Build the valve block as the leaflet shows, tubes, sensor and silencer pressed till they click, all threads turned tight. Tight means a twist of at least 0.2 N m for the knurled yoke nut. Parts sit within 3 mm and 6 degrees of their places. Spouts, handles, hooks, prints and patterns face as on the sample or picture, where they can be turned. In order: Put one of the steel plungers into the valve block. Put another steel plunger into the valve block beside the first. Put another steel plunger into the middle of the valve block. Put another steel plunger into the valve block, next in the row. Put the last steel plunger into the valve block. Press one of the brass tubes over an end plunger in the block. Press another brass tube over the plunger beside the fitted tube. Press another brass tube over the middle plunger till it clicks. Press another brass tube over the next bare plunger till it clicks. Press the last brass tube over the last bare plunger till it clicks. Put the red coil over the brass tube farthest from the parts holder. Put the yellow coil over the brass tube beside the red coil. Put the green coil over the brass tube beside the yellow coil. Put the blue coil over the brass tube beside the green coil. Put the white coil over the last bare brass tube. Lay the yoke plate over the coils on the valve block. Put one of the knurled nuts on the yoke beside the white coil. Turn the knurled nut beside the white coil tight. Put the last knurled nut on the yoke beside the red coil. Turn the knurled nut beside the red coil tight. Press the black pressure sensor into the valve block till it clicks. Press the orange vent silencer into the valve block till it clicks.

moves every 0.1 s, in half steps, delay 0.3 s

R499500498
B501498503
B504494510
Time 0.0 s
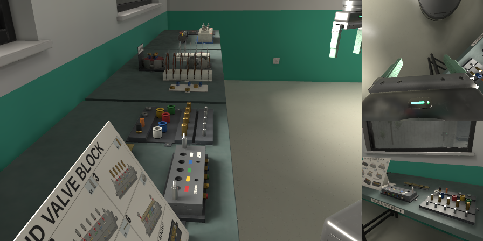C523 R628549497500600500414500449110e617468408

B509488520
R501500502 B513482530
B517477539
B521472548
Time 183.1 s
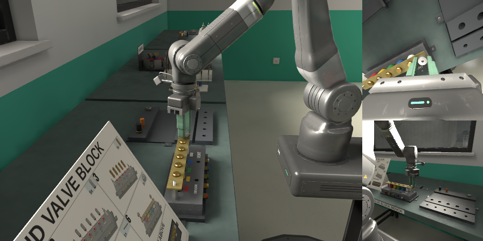C523 R501600462500600500557500582024e565475459

R502500500500606502500
R502500500500606502500
R501500502500606500500
R501500502500606500500
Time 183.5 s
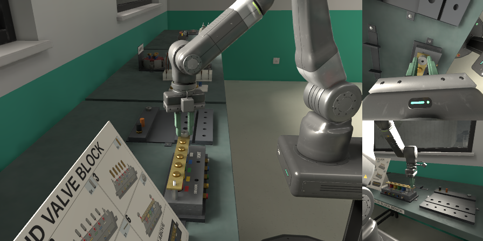C523 R501600462500600500599500514024e565475459

R501500502500608502500
R502500500500608502500
R502500500500606500500
R502500500498606500500
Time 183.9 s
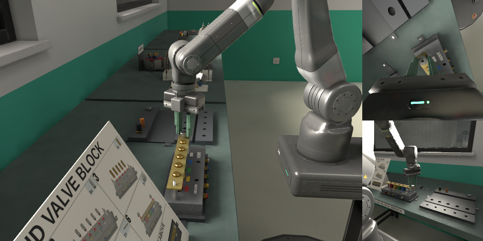C523 R501600462500600500579500438024e565475459

R502500500498606500500
R502500500500606500500
R502500500500608500500
R502500500498608500500
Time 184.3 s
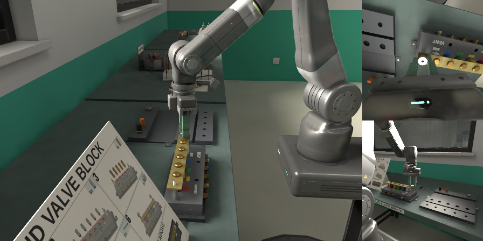C523 R501600462500600500508500400024e565475459

R502500500500606502500
R502500500500606502500
R502500500498606500500
R502500500498606500500
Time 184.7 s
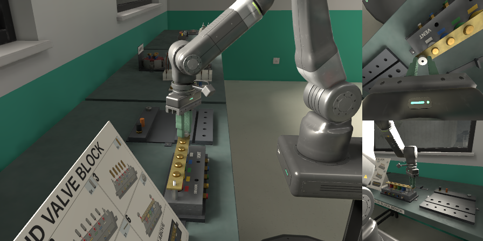C523 R501600462500600500433500426024e565475459

R502500500500608502500
R502500500500608502500
R502500500500606500500
R502500500500606500500
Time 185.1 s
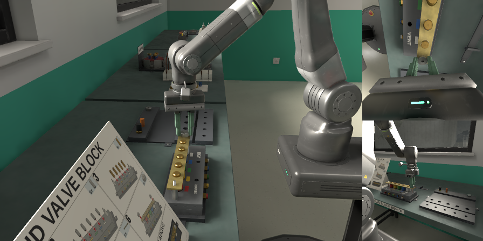C523 R501600462500600500400500498024e565475459

R502500500500600502510
R502500500500564500508
R502500500500526500500
hold
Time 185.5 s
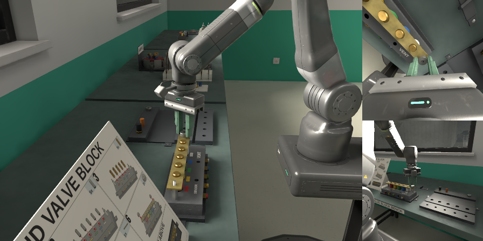C523 R501600462500600500430500572024e565475459

R500498500500502500500
hold
hold
hold
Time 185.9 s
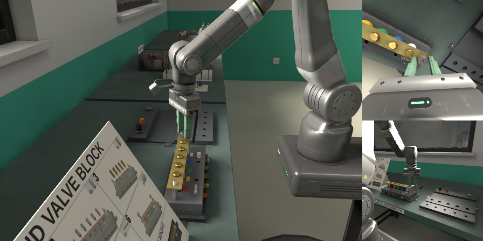C523 R501600462500600500455500589032e565475459

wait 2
R502500500500454500500
R502500500500408500500
R502498500500394500500
R502498500500394500500
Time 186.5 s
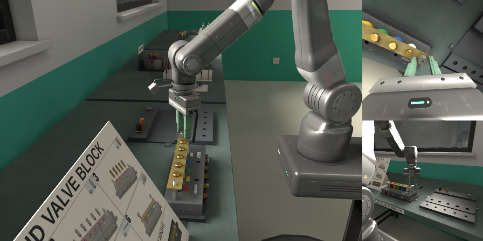C523 R501600462500600500451500587032e565475459

R502500500500394502500
R502500500500394500500
R501498502500394500500
R502498500500394500500
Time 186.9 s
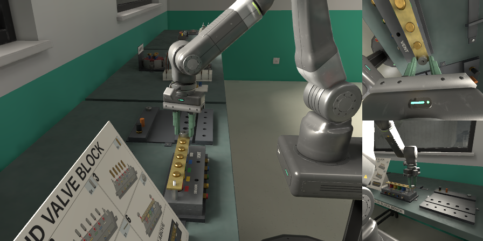C523 R501600462500600500403500525032e565475459

R502498500500394500500
R502498500500392500500
R502500500500392500500
R502500500500394500500
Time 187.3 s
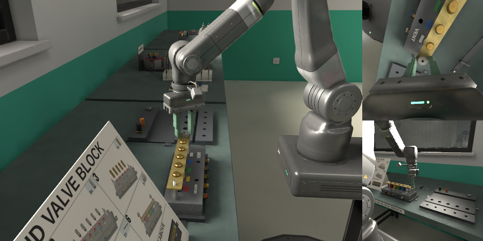C523 R501600462500600500415500447032e565475459

R502500500502394500500
R502498500502394500500
R502498500500394500500
R500498500500394500500
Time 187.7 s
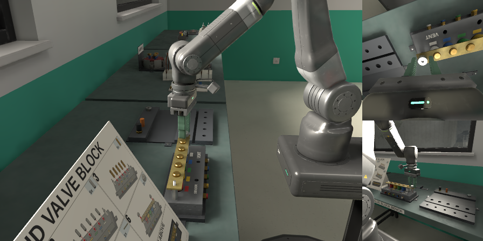C523 R501600462500600500481500402032e565475459

R500500500500394500500
R502500500500392500500
R501498502500392500500
R502498500500394500500
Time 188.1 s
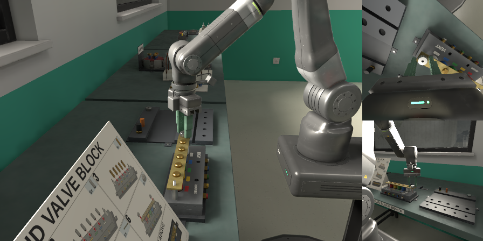C523 R501600462500600500559500419032e565475459

R502498500500394500500
R502500500500394500500
R502500500500394502500
R502498500500394502500
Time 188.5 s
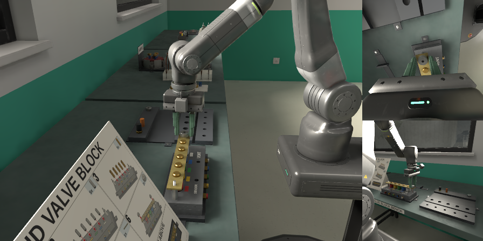C523 R501600462500600500599500488032e565475459

R502498500502394500500
R502498500502394500500
R502500500500392500500
R502498500500400500468
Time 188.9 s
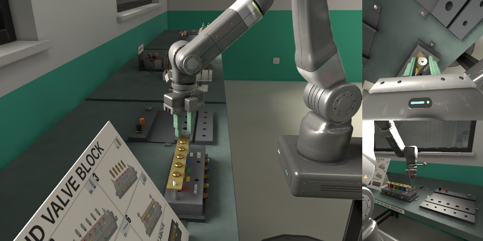C523 R501600462500600500577500564032e565475459

R502498500500436500500
R502498500500474500500
hold
R500500500500498500500
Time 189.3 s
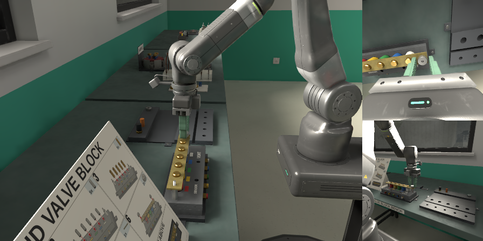C523 R501600462500600500512500599032e565475459

hold
hold
hold
hold
